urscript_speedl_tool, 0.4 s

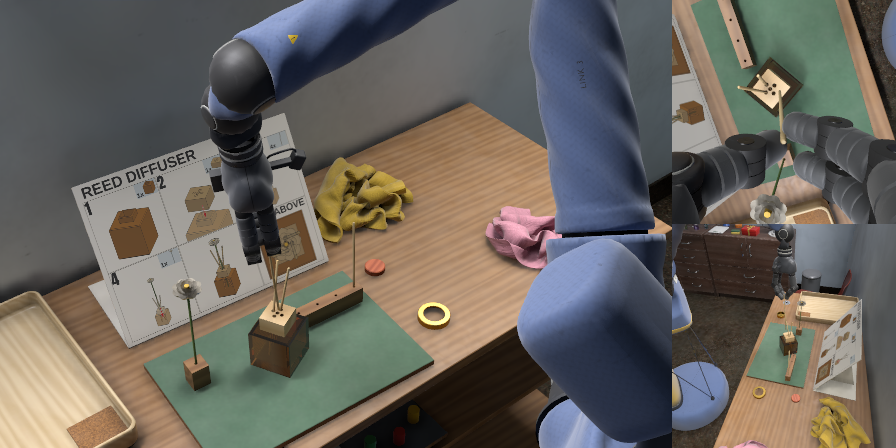R -116 938 1092, 8 99 13, 21 11 -97, 0, tips 0 -9 175, 15 8 176, -15 18 178. Base. Camera 1263, 0 64 77, 100 0 0

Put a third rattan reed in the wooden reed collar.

speedl(in_tool([0.005, -0.014, 0.021, 0.00, 0.00, 0.00]), a=5)
rq_move(254)
set_thumb([0.000, 0.000, 0.000])
set_index([0.000, 0.000, 0.000])
set_middle([0.000, 0.000, 0.000])
set_base([0.000, 0.000, 0.000])
